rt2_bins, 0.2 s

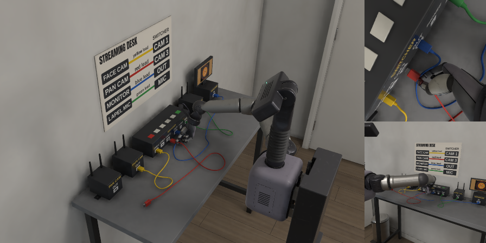R 586 -234 36, 32 84 -44, -5 -45 -89, 0, tips 19 41 101, 18 55 106, 4 34 54, -8 32 49. Base. Camera -186 1049 1164, 42 -72 -56, -86 -51 0

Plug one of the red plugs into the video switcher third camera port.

0 132 128 128 128 126 128 255 128 128 128 128 128 128 128 128 128 128 128 128 128 128 128
